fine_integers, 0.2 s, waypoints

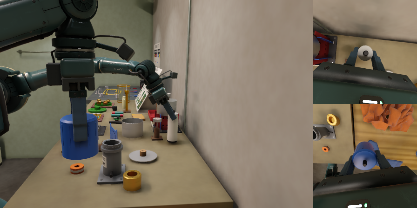R 447 -318 1055, 0 0 -100, 27 -96 0, 61. L 699 161 955, 52 -5 -85, -10 -99 0, 39. Base. Camera 541 -732 1181, 10 98 -20, 99 -10 2
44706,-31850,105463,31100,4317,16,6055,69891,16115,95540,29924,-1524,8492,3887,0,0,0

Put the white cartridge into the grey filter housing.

44668,-31861,105502,31101,4317,25,5127,68814,14877,98558,29930,-1463,8509,8,-21,-5,0
